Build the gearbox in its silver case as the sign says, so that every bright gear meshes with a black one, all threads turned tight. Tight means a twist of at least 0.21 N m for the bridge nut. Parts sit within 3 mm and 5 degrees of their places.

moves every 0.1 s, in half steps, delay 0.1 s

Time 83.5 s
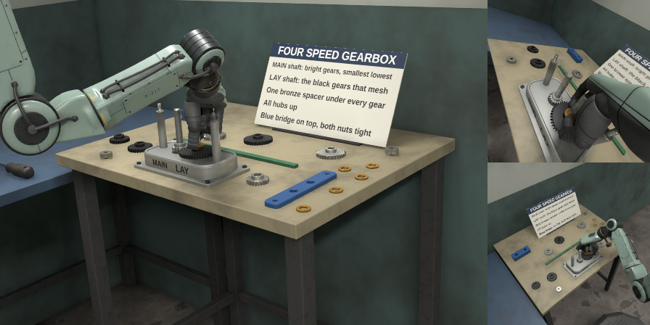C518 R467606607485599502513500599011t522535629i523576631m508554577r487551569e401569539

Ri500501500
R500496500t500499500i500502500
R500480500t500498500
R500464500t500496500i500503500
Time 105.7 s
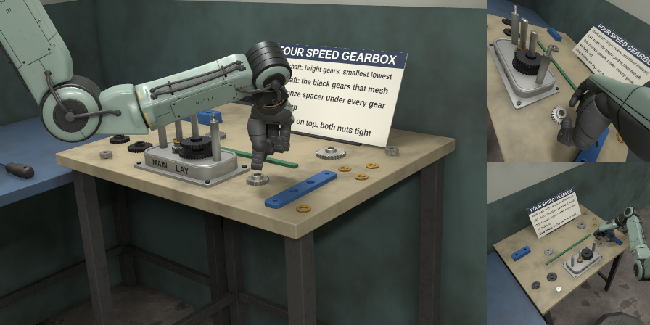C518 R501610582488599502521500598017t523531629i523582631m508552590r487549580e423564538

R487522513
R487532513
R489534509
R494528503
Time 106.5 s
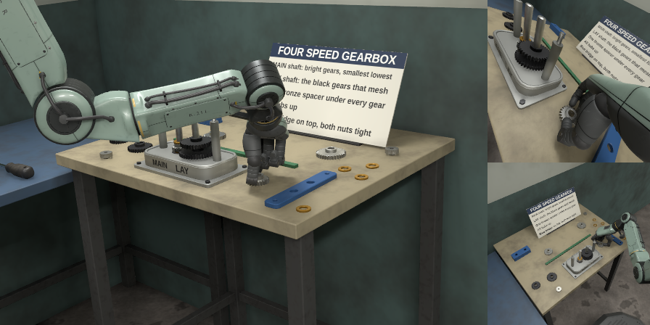C518 R499618584488599502521500598016t522531628i523581630m508552590r487549580e419565538

hold
Rt499501501
Rt500505501i500501501
Rt500508501
Rt500506500
Rt500502498i501494498m500500498r500500499
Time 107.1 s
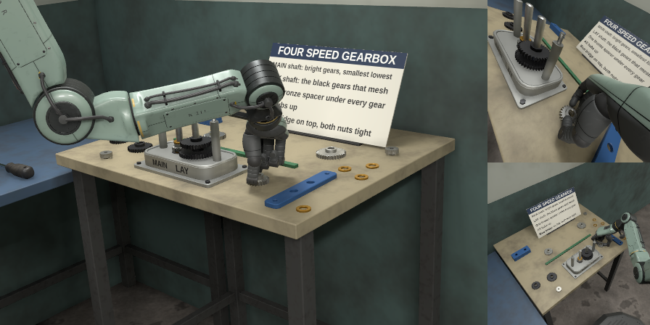C518 R499618584488599502521500598011t523537629i523582630m508552590r487549580e419565538

Rt501507496i502488496m500499496r500500496
Rt501511494i502486494
Rm500500496r500500496
Rt501513495i502487495m500500496r500500497
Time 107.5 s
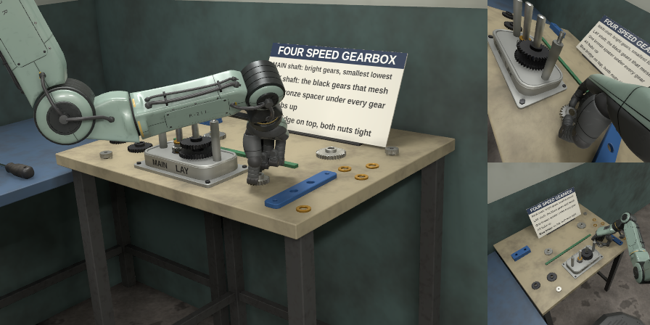C518 R499619584488599502521500598008t523537627i524578629m508551586r487549576e419565538

Ri502486495m500500496r500500497
Rt501514495m500500496r500501497
Rt501514494i503486494m500500496r500501497
R500502500
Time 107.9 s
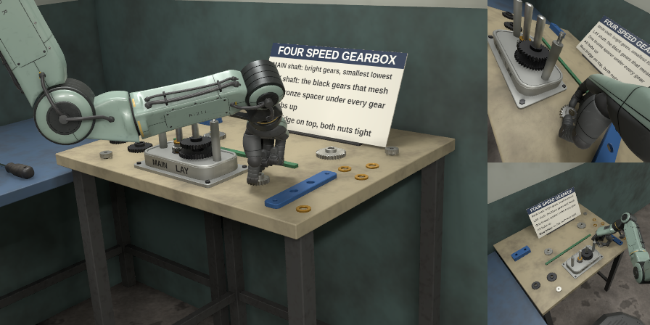C518 R499618584488599502521500598008t523537628i524577630m508552580r487550571e419565538

R500500500m500501497r500501497
R500494500
R498484500
R498472500t502515493i502485493m500502498r500501499
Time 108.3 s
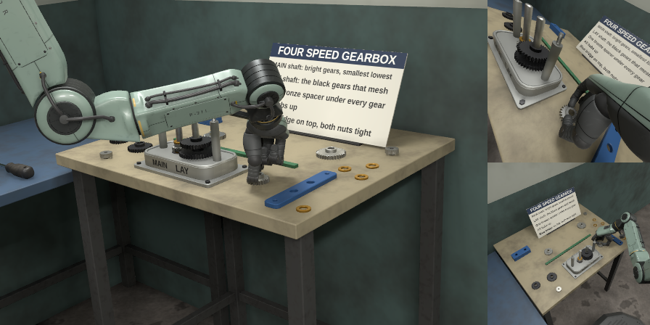C518 R499618584488599502521500598008t523537628i525577630m508553577r487551569e419565538

R496458502
R489436509500498500500
R480418518500494500500
R472408521500492500500
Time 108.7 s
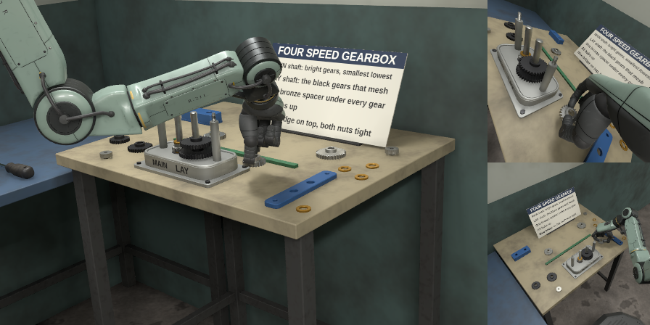C518 R496604586489599502519500598009t523537628i525576630m508554575r486551568e419565539

R470404523500492500500
R469402525500492502500
R465404529500492502500
R452422537502492502500
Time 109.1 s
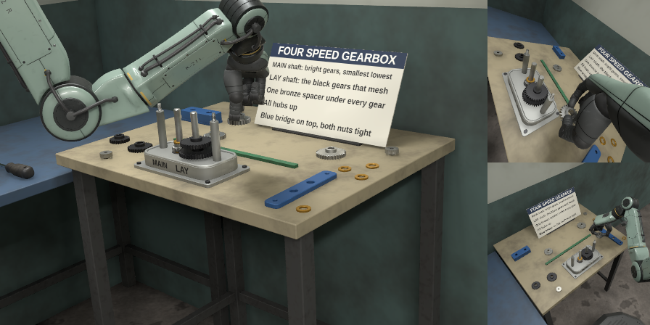C518 R490585591489599501514500599009t523537628i525576630m508554575r486551568e421564541

R435444550502490502500
R424468557500490502500
R417490562500492502500
R417506564500492500500
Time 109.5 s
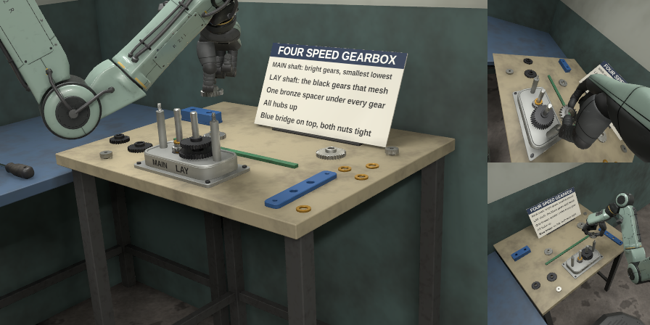C518 R475574602489599501508500600009t523537628i525576630m508554575r486551568e419565544

R420512560502492500500
R431516551502492502500
R448520539
R472526521502498500500
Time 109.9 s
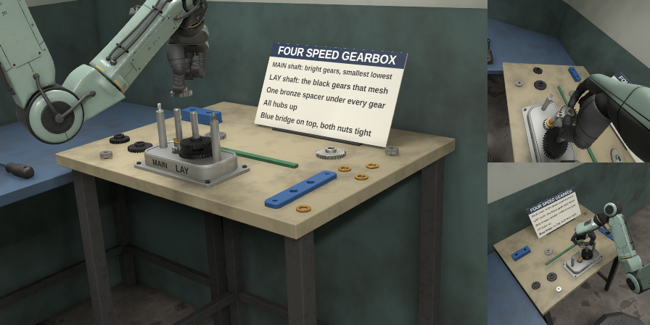C518 R459577615489599500502501600009t523537628i525576630m508554575r486551568e410567546

R491530507
R500520500
hold
hold
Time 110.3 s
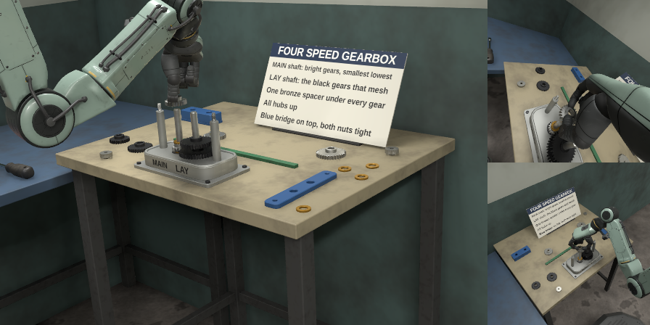C518 R457582617489599500501500600009t523537628i525576630m508554575r486551568e405568545

hold
R500508500
R500518498
R500522498
R500524498500502500500
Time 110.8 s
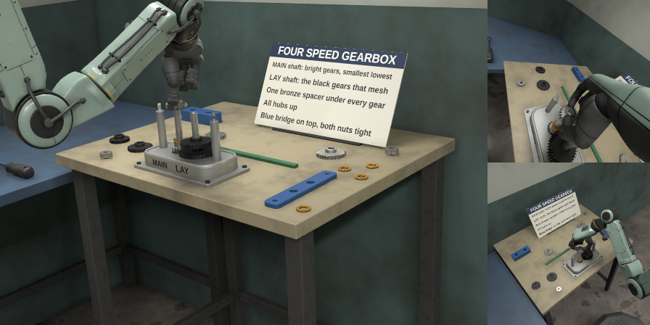C518 R457584616489599500501500600009t523537628i525576630m508554575r486551568e404568544

R500536500500506500500
R500548500500510500500t502517493
R500554500500510500500
R500554500500508498500
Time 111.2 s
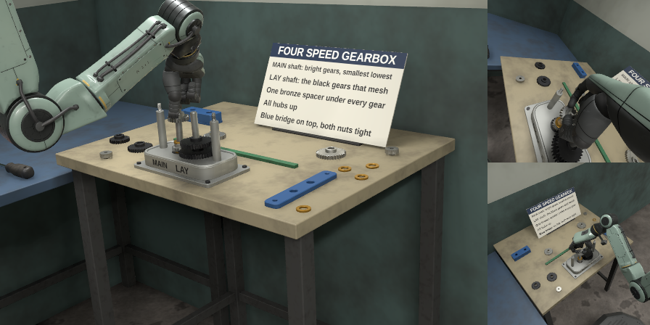C518 R457592616488599501506500600008t523538629i525576630m508554575r486551568e401569542

R500544500
R500540500
R502518500
hold
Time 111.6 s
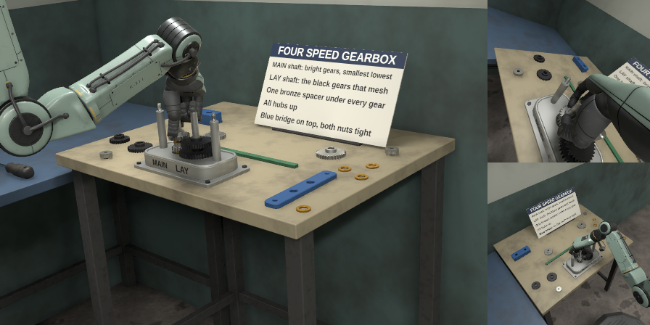C518 R457602616489599501509500600008t526538629i525576630m508555575r486551568e397570539

hold
hold
R502502502500500500500t499512494i501489495
Rt500504498i500496498
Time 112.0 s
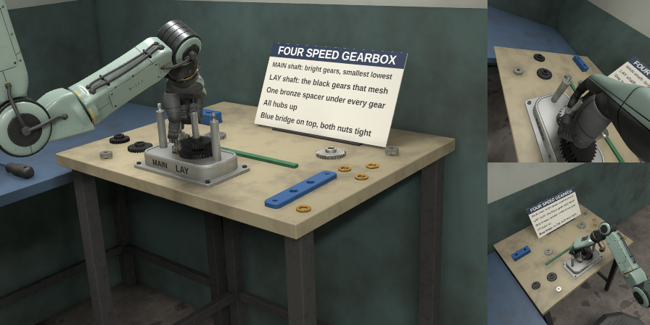C518 R457602616489599501509500600008t526538629i525576630m508555575r486551568e397570539

Rt500499500i500501500
R500498500
R500482500t499499500i500501500
R500462500t500498500i500501500
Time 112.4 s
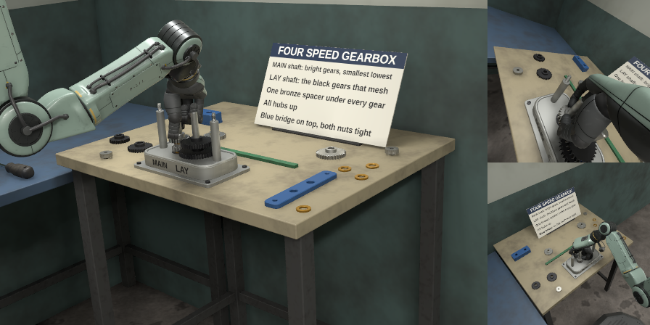C518 R457602616489599501509500600009t526537629i525576630m508555575r486551568e397570539

R500442500t500496500i500503500
R500430498t499494500i499505500m500499504r500499503
R502424496t498496500m500498508r500498507
R509424489t497498500m500498509r500497508
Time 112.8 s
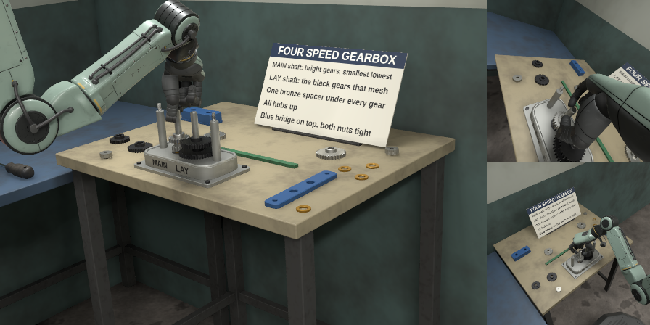C518 R457591616489599501509500600015t526533629i525580630m508554576r487551569e400569541

R523426472500502502500i499500500m500499508r500499506
R539430454i499500500m500500506r500499505
R553458437498502502500t499500499r500500503
R564488426498504502500r500500502
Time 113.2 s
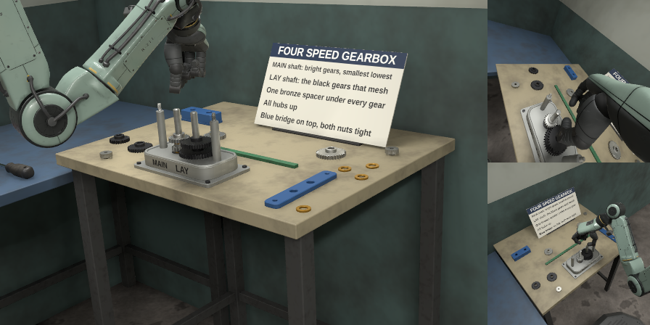C518 R463573608489599502511499599017t523531629i523582630m508552588r487548578e411567544

R564516422m500500501
R564534424500504500500
R562542424
R562542424498504500500
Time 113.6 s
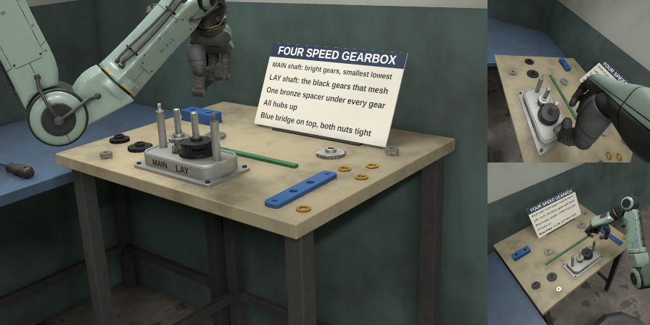C518 R475576594488599502513499599016t522532628i523582630m508552589r487549579e414567541

R562542424
R564540426498504498500
R564540426498504498500
R562540426498504500500
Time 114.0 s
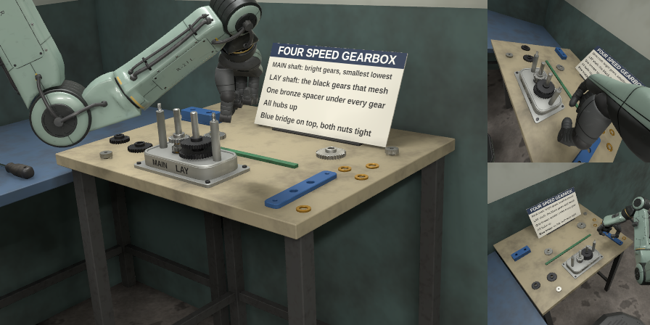C518 R489585577488599503516499599016t522532628i523582630m508552589r487549579e419565536

R562540424
R562540424498504498500
R562540426498504498500
R562540426498504498500
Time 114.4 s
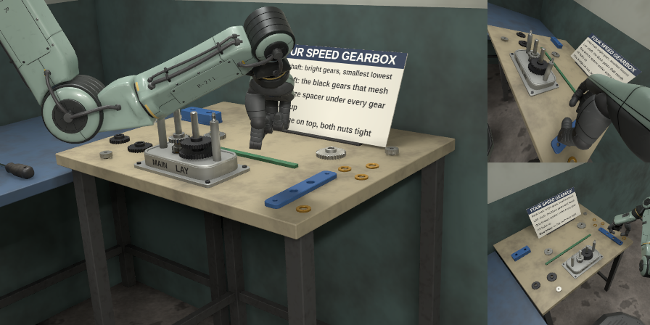C518 R503594560488599503518499598016t522532628i523582630m508552589r487549579e427562531

R562540426
R557538431498502500500
R547538454498504500500
R534538479
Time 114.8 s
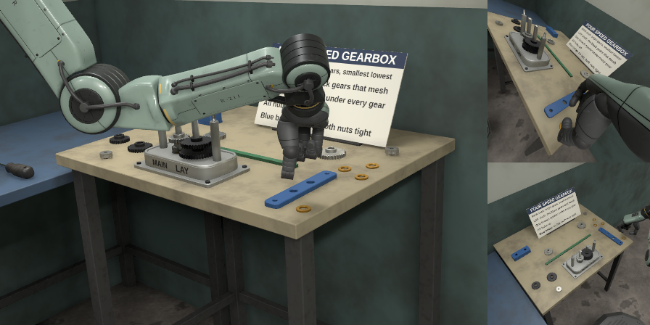C518 R516603543487599503520499598016t522532628i523582630m508552589r487549579e438557524

R520536502
R511530513
R505516511
hold
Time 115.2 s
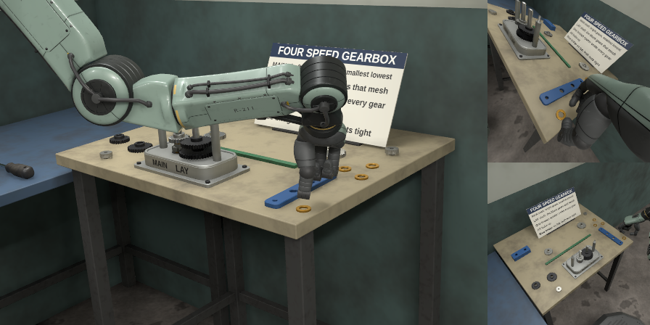C518 R521611542487599503522500598016t522531628i523582630m508552589r487549579e442554524

hold
R500500500
hold
R498502502
R493512507
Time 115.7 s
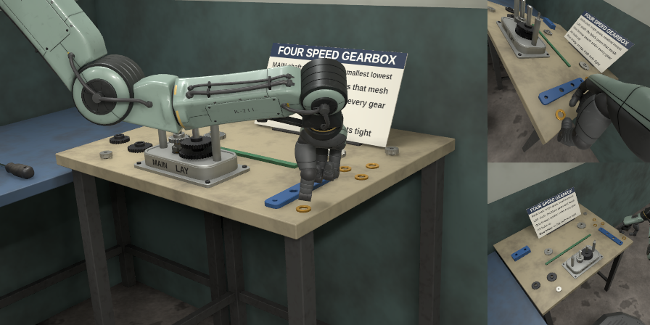C518 R522611542488599503522500598016t522531628i523582630m508552589r487549579e442554524

R487522511
R487530511
R491534509
R495528506
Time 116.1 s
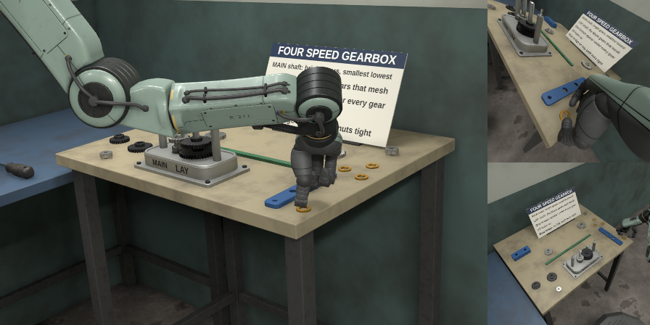C518 R520616544488599503522500598016t522531628i523582630m508552589r487549579e440555525

R498520502
R498510500
hold
hold
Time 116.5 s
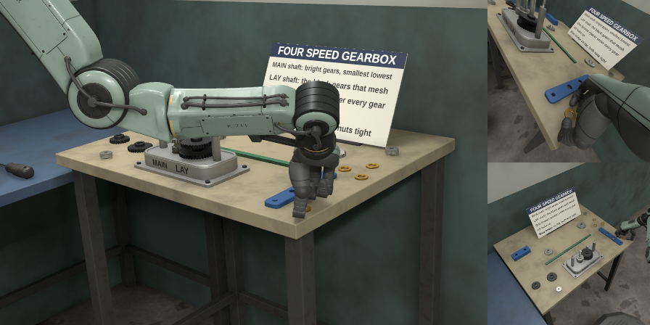C518 R519620545488599503522500598016t522531628i523581630m508552589r487549579e440556525

Rt500503500i500497500
Rt500505500i500495500
hold
Ri501495500
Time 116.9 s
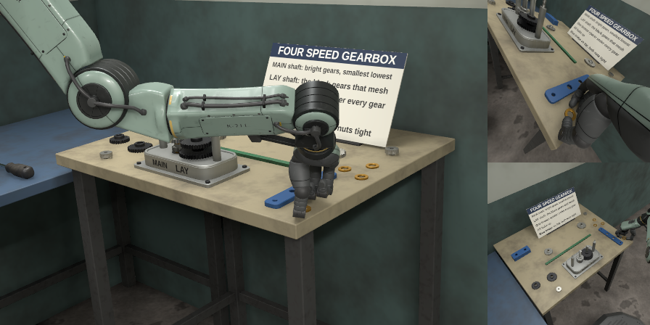C518 R519620545488599503522500598010t522535628i523577630m508552589r487549579e440556525

Rt500498500i500500501
Rt500499499i500498499m500500499r500500499
Rt501503498i501495498m500500496r500500496
hold
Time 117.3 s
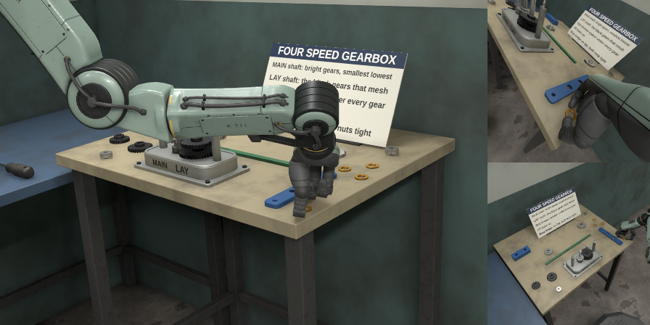C518 R519620545488599503522500598010t522535628i524575630m508552588r487549578e440556525

Rt500504499m500500496r500500496
Rt500504499i500496499m500500496r500500497
Rt500502500i500498500m500500496r500500497
Rm500500496r500501497
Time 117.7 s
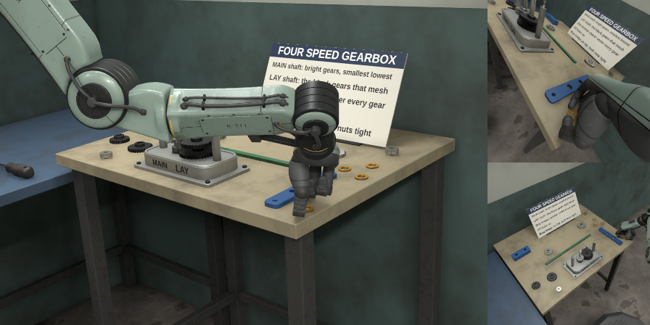C518 R519620545488599503522500598008t523536628i524574630m508552583r487549574e440556525

Rm500501498
hold
Rm500500501
Rt499503499i500497499
hold
Rt500503499
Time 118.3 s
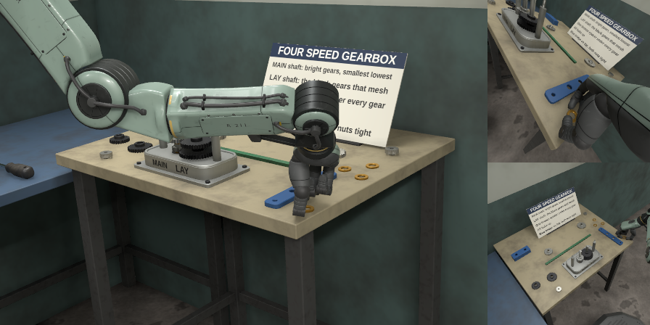C518 R519620545488599503522500598008t523536628i524574631m508553581r487550571e440556525

R500500500i501496499m500500499
R500496500r500501500
R500492500m500501498r500501499
R500482502
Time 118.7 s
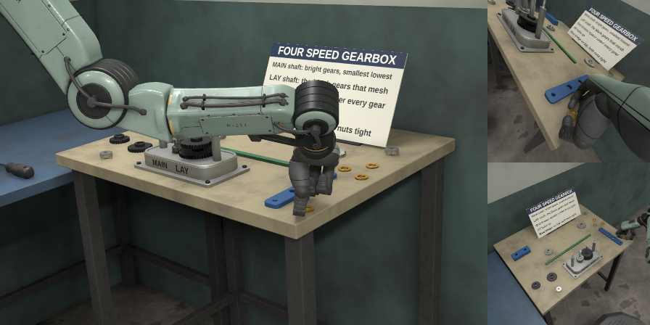C518 R519620545488599502522500598008t522536629i524574631m508553580r487550571e439556525

R495470506
R482458520
R464452543
R450448561i500496498
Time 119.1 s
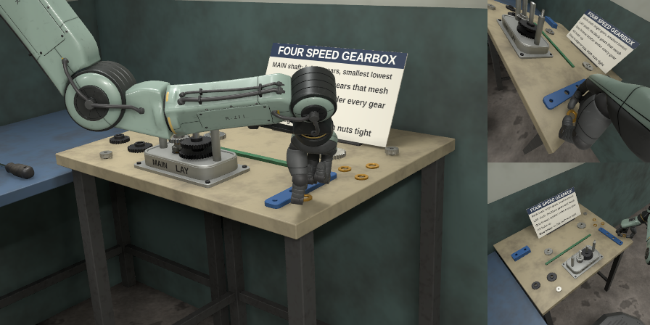C518 R516612548488599502522500598009t522536629i524574631m508554579r487551570e435559527

R441448570t500504499m500500499r500500499
R439448572502500502500t500504498m500500498
R439450572i501495498r500501498
R439450572t500505498m500500498
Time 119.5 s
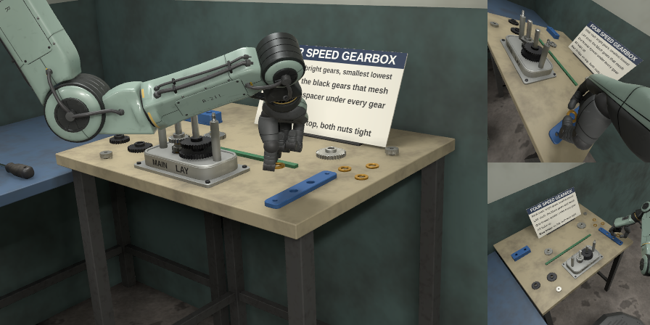C518 R505602561489599502522500598009t522536629i524574631m508554578r487551570e426563531

R439450572502500504500
R438450574
R438450574
R439450572
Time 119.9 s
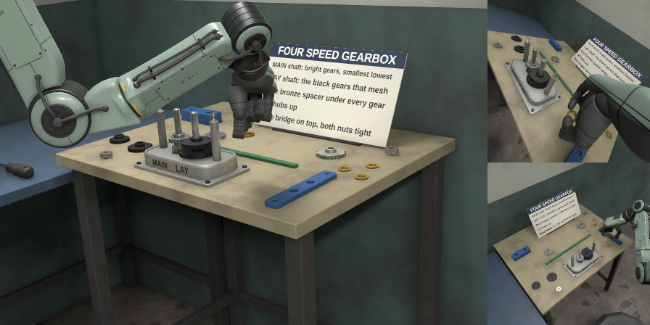C518 R490589579487599503522500598009t522536629i524574631m508554576r487552568e416566537

R439448572502502502500
R438456574
R438470576
R441488570502500502500
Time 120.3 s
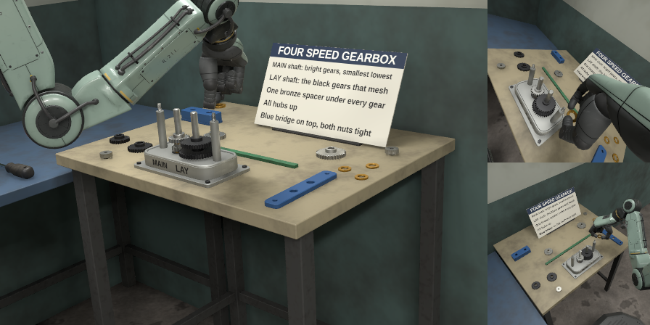C518 R478580594487599503523500597009t522536629i524574631m508554576r487552568e412567540

R450508559
R466524541502500502500
R484532517
R498526502
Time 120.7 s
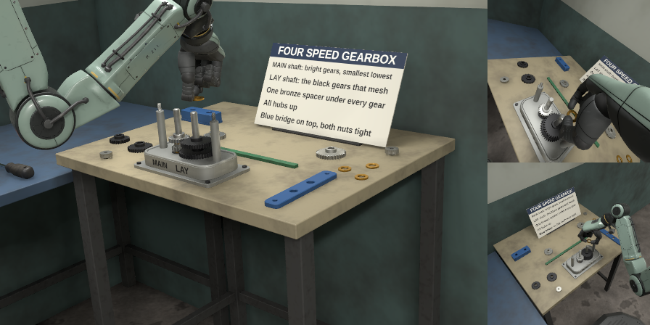C518 R467581607486599503523500597009t522536629i524574631m508554576r487552568e405568542

R502512500
hold
hold
hold
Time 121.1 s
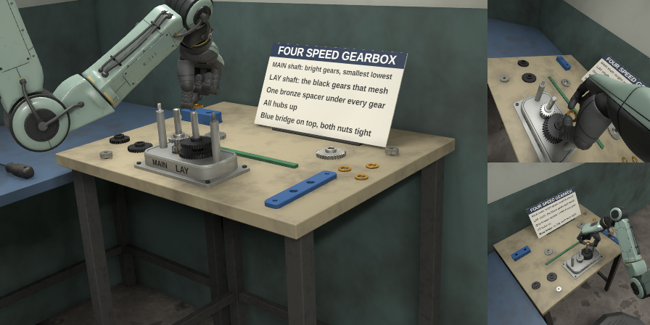C518 R467584607486599503523500597009t522536629i524574631m508554576r487552568e405569541

R494508499
R490514501
R492518501
R496520502
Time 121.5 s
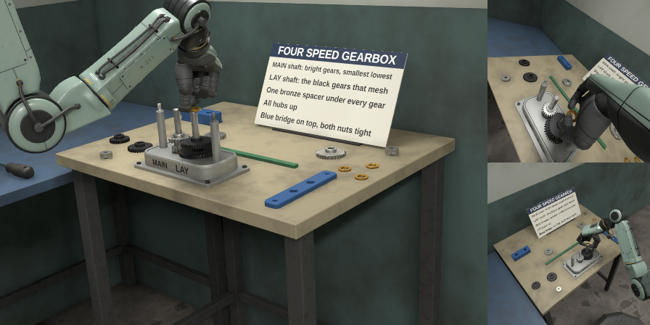C518 R465586607486599503523500597009t522536629i524574631m508554576r487552568e403569541

R500526500
R500534500
R500542500
R500546500
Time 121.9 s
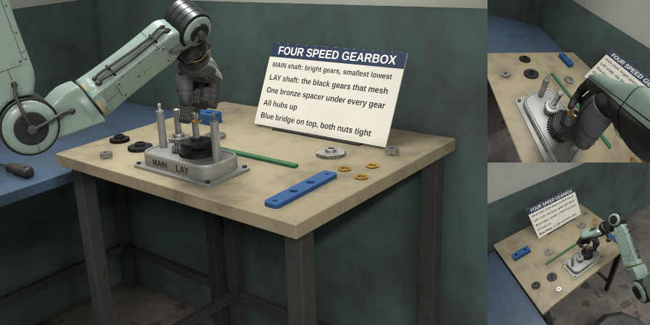C518 R465594608486599503523500597009t522536629i524574631m508554576r487552568e400569539

R500538500
R498536498
R496532498
hold
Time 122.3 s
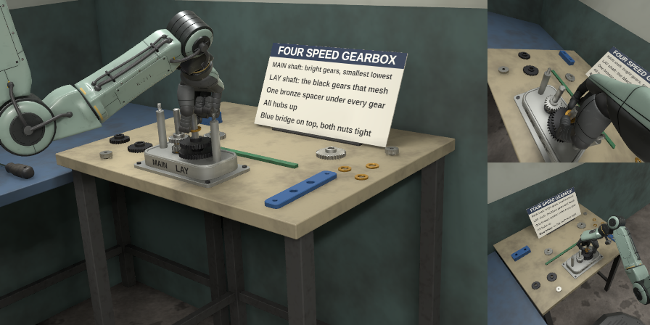C518 R466598608485599503523500597009t525535630i524572630m508554573r487552568e400569539

hold
hold
R496504500t499504498i500497499m500500501r500500499
Rt500501499i500499499r500500499
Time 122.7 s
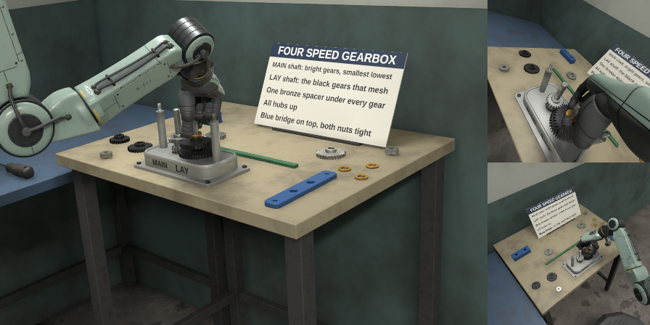C518 R466600608485599504523500597009t524535630i524572630m508554574r487552568e399570539

Rt500499500i500501500m500500501r500500501
R496500500m500500501r500500501
R494482499t500498500i500501500m500500501
R494462499i500501500
